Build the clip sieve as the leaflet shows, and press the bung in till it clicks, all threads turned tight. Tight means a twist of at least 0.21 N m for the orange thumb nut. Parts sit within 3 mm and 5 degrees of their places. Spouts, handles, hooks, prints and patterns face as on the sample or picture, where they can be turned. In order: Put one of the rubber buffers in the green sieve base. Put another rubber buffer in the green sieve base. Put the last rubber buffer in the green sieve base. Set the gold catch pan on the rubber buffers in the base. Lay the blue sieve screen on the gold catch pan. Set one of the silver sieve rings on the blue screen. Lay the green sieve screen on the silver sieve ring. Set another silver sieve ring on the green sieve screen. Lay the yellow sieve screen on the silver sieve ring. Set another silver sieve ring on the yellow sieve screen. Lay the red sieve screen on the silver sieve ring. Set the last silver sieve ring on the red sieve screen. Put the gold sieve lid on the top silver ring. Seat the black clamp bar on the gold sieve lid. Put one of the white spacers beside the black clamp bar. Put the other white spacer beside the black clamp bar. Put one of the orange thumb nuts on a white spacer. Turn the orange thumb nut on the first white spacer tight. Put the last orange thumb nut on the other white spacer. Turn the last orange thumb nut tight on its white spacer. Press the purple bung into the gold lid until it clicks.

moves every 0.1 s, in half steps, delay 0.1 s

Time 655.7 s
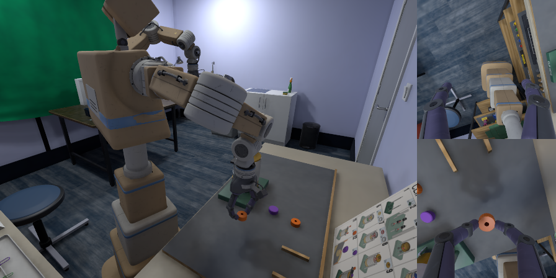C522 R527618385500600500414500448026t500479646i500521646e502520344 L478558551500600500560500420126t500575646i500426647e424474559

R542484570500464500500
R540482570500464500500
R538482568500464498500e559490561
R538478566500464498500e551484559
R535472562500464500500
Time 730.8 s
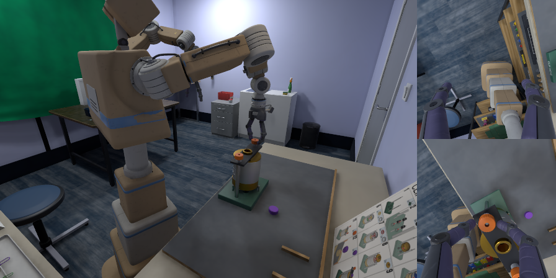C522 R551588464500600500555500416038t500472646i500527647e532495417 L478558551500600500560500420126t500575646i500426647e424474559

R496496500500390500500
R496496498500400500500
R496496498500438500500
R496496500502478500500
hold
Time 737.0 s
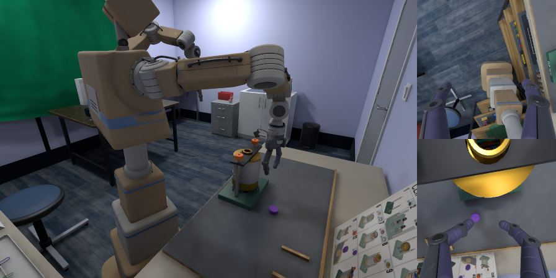C522 R560605425500600500569500572046t500468646i500531647e534508388 L478558551500600500560500420126t500575646i500426647e424474559

R503574442
R501572450500502498500e493546484
R500560464
R499548480
R498530492
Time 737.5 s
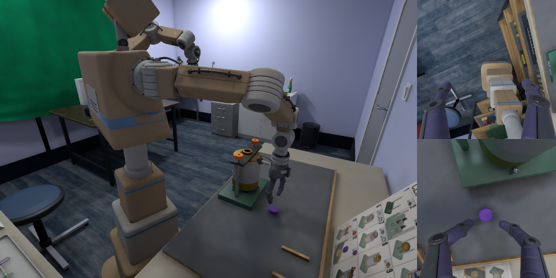C522 R562627412500600500570500571046t500468646i500531647e532522381 L478558551500600500560500420126t500575646i500426647e423475559

R496516498
hold
hold
hold
hold
R498514500
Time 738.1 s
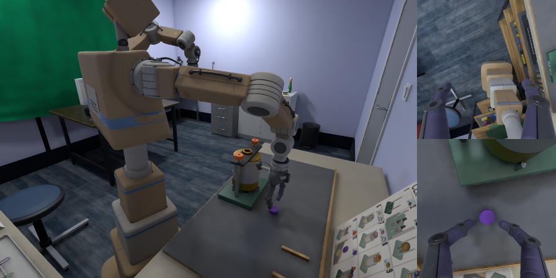C522 R562629411500600500570500571046t500468646i500531647e532523381 L478558551500600500560500420126t500575646i500426647e424475559

R498532500
R498534500
R498526500502500500500
R496514500
hold
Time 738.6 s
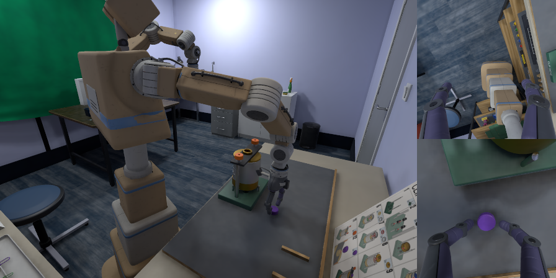C522 R562636411500600500570500571046t500468646i500531647e532528384 L478558551500600500560500420126t500575646i500426647e424475559

hold
hold
Rt500511500i500488500
Rt500512500
Rt500512500i500488500
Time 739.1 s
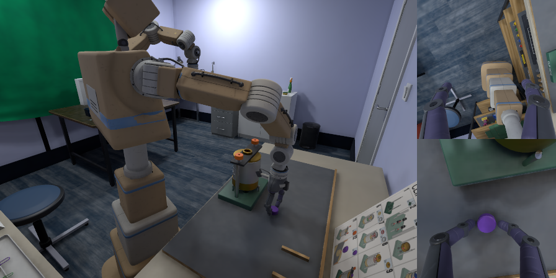C522 R562637411500600500570500571036t500474646i500526647e532528384 L478558551500600500560500420126t500575646i500426647e423475559

Rt500502499i500496498
Rt500507497i500487495
R498498500t500513494i500478491
R496488500t500515494i500478491
R494472502500498500500t500516495i500477492
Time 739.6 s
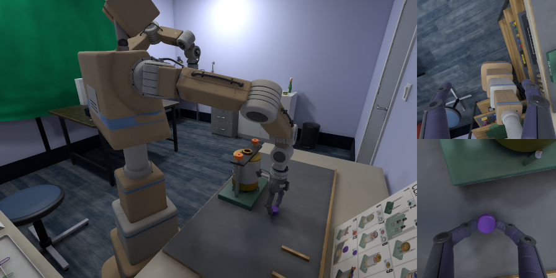C522 R562637411500600500570500571030t500476646i500523646e532528384 L478558551500600500560500420126t500575646i500426647e424475559

R492452504500492500500
R488432509498486500500
R483414515498484500500
R479404521500480500500e497452486 Le506502498
R477400527500478500500
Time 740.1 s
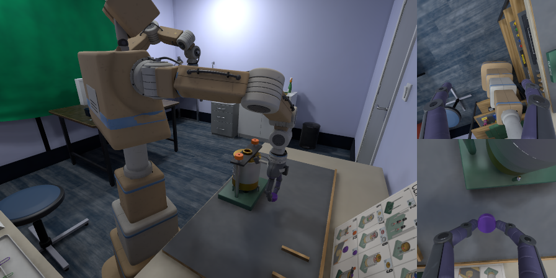C522 R559618414501600500560499580030t500477646i500523646e531518378 L478558551500600500560500420126t500575646i500426647e424475559

R474398533500480502500
R474400535498482502500
R474402535498482502500e503454520
R472400542498482500500e501438522
R470404544500482500500e500434534
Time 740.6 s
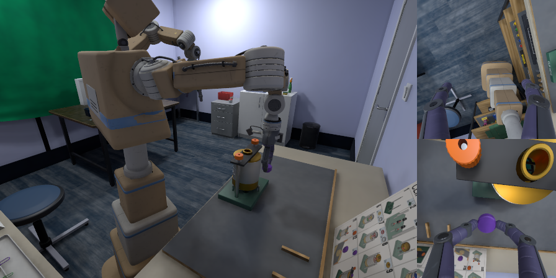C522 R553594423501600500546499589030t500477646i500523646e530508378 L478558551500600500560500420126t500575646i500426647e424475559

R466412548500482502500e496428536
R463422554498482502500e497432548
R461446560498482502500e499446556
R458474568500484502500e503464562
R461500562500488502500e507484558
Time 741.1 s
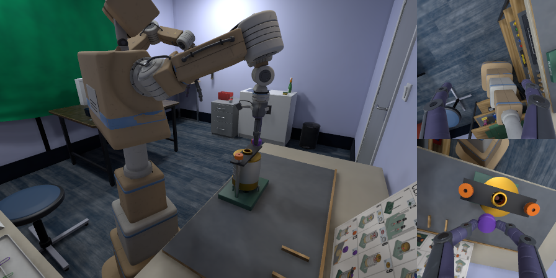C522 R545575438501600500531500595030t500477646i500523646e529491387 L478558551500600500560500420126t500575646i500426647e424475559

R470518546500492500500e508500546
R481520527502494500500
R491516511
R496510502
hold
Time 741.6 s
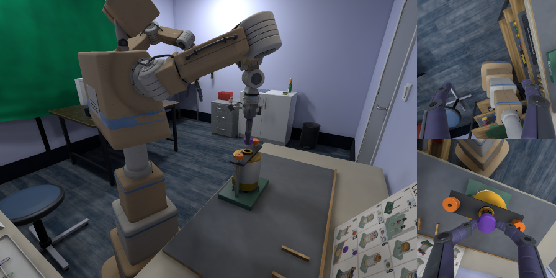C522 R540580446500600500525500597030t500477646i500523646e531490397 L478558550500600500560500420126t500575646i500426647e424475559

hold
hold
R496508498t500524489i500464483
R496520498t500536480i500450468
R498528500t500537479i500449466
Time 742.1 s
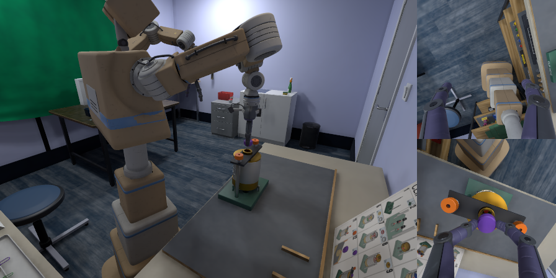C522 R540582446500600500525500597029t500477645i500523646e531491397 L478558551500600500560500420126t500575646i500426647e424475559

R498530500t500536480
R496524500
R496516500
hold
hold
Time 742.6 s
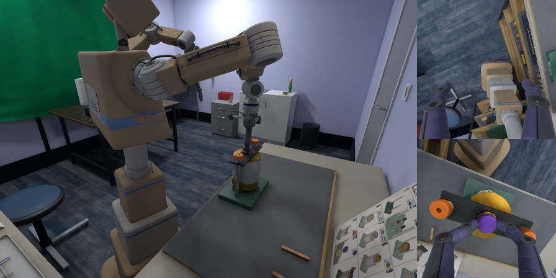C522 R540589446500600500525500597028t500478645i500523646e533495398 L478558551500600500560500420126t500575646i500426647e424475559

hold
R498504500
R498512500
R496516500
R496520498
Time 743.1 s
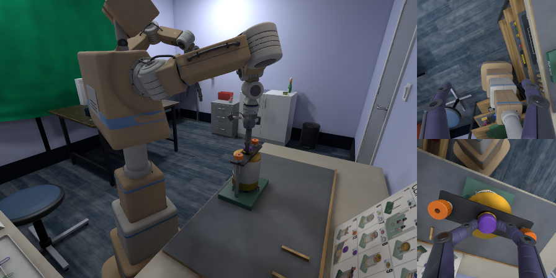C522 R540589446500600501525499597028t500479644i500523646e533496398 L477558551500600500560500420126t500575646i500426647e424475559

R498522498
hold
R498518498
R498516498
R498506498
R498498498
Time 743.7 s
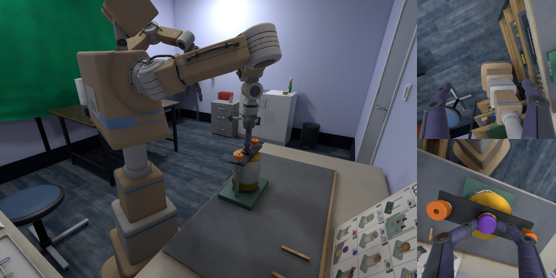C522 R540590446500600500525499597028t500478644i500523645e533496398 L477558551500600500560500420126t500575646i500426647e424475559

R498498498
R496498498
hold
hold
R496496498t500528487i500459478
R496490500t500510497i500484495
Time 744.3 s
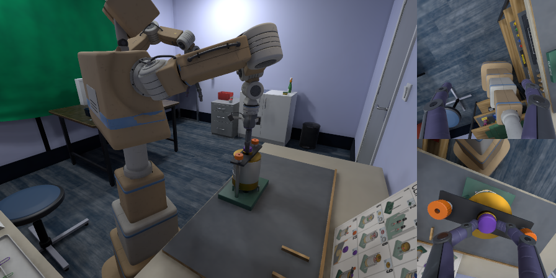C522 R540589446500600500525500597028t500478644i500523646e533496398 L478558551500600500560500420126t500575646i500426647e424475559

R496474500t500499500i500501500
R490454503t500497500i500503500e492474502
R476436509t500495500i500504500e486460507
R461434516t500482501i500517501
R445440521t500478501i500522500
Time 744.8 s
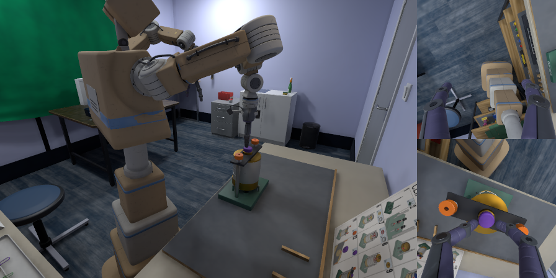C522 R537579447500600501525499597037t500473645i500527646e530488397 L478558550500600500560500420126t500575646i500426647e424475559

R433452522t500482501
R425458522i500511500
R425462520
R425464520
R429468518t500499500
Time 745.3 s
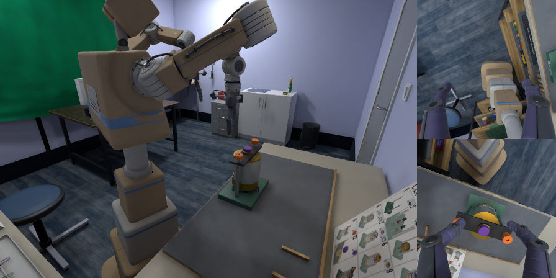C522 R521568453501600500525499597078t500452646i500547647e527482401 L478558551500600500560500420126t500575646i500426647e424475559

R443476515
R460482510
R478490505
hold
hold
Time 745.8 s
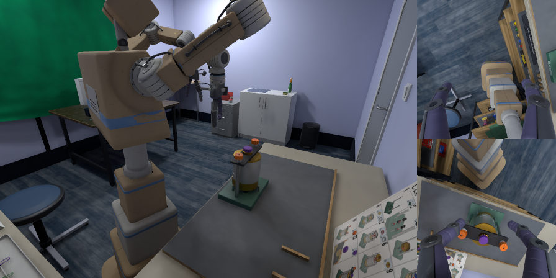C522 R508563456501600500525500597079t500452646i500548647e524477407 L478558551500600500560500420126t500575646i500426647e424475559

hold
hold
hold
hold
hold
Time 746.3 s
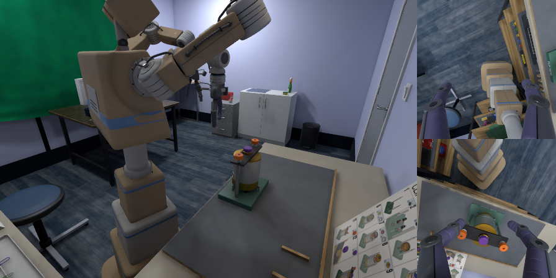C522 R508563456500600500525500597079t500452646i500548647e525477407 L478558551500600500560500420126t500575646i500426647e424475559

hold
hold
hold
hold
hold
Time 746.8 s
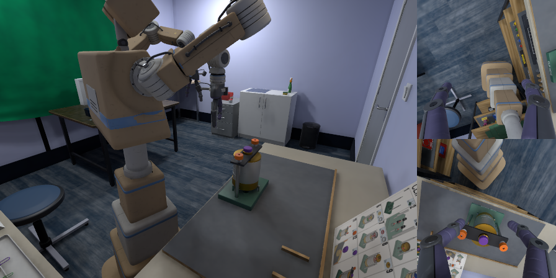C522 R508563456500600500525500597079t500452646i500548647e525477407 L478558551500600500560500420126t500575646i500426647e424475559

done
